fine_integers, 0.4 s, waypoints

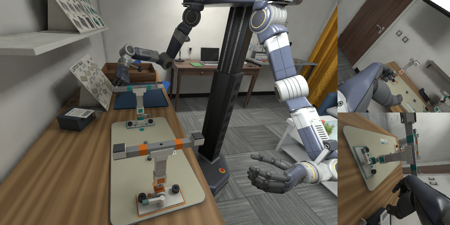R 583 -214 965, 57 -12 -81, 16 99 -3, 22, tips 15 21 124, 15 72 125, 6 44 74, -10 40 66, -21 39 60. L 434 447 933, 33 -94 -7, -94 -33 -6, 51, tips 15 -14 124, 21 -80 126, 4 -80 126, -12 -80 122, -27 -82 109. Base. Camera 866 513 1298, -58 -64 -51, -76 65 5
58322,-21402,96472,1861,25109,-1043,2173,1483,2107,12421,1512,7183,12532,646,4378,7399,-989,4011,6582,-2143,3860,5971,43368,44713,93266,14966,-11264,14487,5097,1533,-1383,12435,2094,-7984,12569,354,-7976,12587,-1207,-7995,12160,-2729,-8176,10945,0,0,0

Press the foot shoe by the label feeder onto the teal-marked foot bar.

66861,-30815,85782,4271,22715,-1954,2157,1497,2087,12415,1502,7190,12529,641,4361,7346,-995,4012,6564,-2120,3857,5978,43409,44647,93287,14971,-11266,14483,5095,1546,-1351,12436,2098,-7965,12567,390,-8029,12584,-1219,-8053,12169,-2735,-8192,10944,15,5,3
